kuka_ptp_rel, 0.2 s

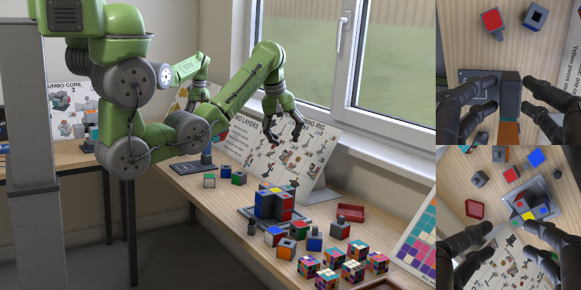R joints -10 -3 90 44 123 145 -19, 575 -110 309, 33 6 -94, -84 48 -26, 37, tips 18 -26 146, 18 26 147, -18 26 146, -18 -27 146. L joints 36 56 23 21 137 122 -73, 582 574 187, 0 3 -100, 100 9 0, 29, tips 18 24 146, 18 -21 147, -18 -21 146, -18 23 146. Torso joints 668. Base. Camera -135 -1143 680, 41 86 -31, 91 -42 3

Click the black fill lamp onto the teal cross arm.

R: PTP_REL {A1 -0.05, A2 0.05, A3 -0.04, A4 -0.03, A5 -0.02, A6 -0.02, A7 0.04}
R: GRIP(36.9)
L: PTP_REL {A1 -0.29, A2 -1.42, A3 1.46, A4 0.56, A5 -0.33, A6 0.43, A7 -0.46}
L: GRIP(46.4)
L: SET_thumb({thumb_x 0.0, thumb_y 1.0, thumb_z 0.0})
L: SET_middle({middle_x 0.0, middle_y -1.5, middle_z 0.0})
L: SET_ring({ring_x 0.0, ring_y 2.1, ring_z 0.1})
SET_base({forward 0.5, left 0.5, turn_left 0.04})
